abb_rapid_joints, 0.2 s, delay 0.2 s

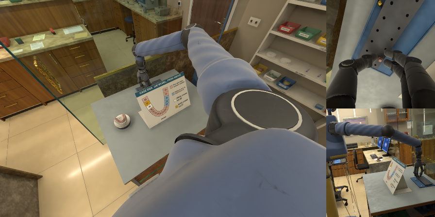R joints 82 48 -108 67 -66 5 -83, 850 -555 927, -1 1 -100, -97 -22 1, 16, tips 0 -20 177, 15 19 178, -15 19 178. Torso joints 925. Base. Head -45 52. Camera 112 -63 1733, 43 -43 -79, -71 -71 0
MoveAbsJ [82.1,48.4,-108.2,66.7,-66.0,4.6,-82.7], vmax, fine, tool0;
g_MoveTo 16.4;
Set_thumb [0.0,-20.1,176.7];
Set_index [15.2,18.5,177.8];
Set_middle [-15.2,19.0,177.8];
Set_torso [924.6];
Set_base [0.0,0.0,0.0];
Set_head [-45.1,51.9];

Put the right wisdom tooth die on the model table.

MoveAbsJ [81.7,48.2,-108.2,66.5,-65.6,4.4,-82.7], vmax, fine, tool0;
Set_thumb [0.0,-20.2,176.7];
Set_index [15.2,18.1,177.8];
Set_middle [-15.2,19.1,177.7];
